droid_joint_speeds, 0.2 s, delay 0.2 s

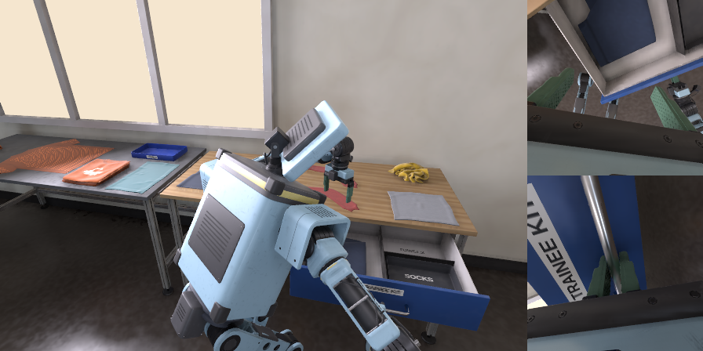R joints 12 71 -39 110 52 18 81, 375 -304 42, 71 59 -39, -30 -25 -92, 14. L joints 123 6 -68 95 -85 112 -89, 432 -27 403, -1 0 -100, 0 -100 0, 110. Torso joints 356. Base. Camera -440 -750 1031, 51 74 -44, 81 -58 -3

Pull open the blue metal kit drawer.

[-0.11, 0.09, 0.01, 0.00, 0.02, 0.14, -0.01, 1.00, 0.00, 0.00, 0.00, 0.00, 0.00, 0.00, 0.00, 0.00, 0.000, 0.000, 0.000, 0.00]
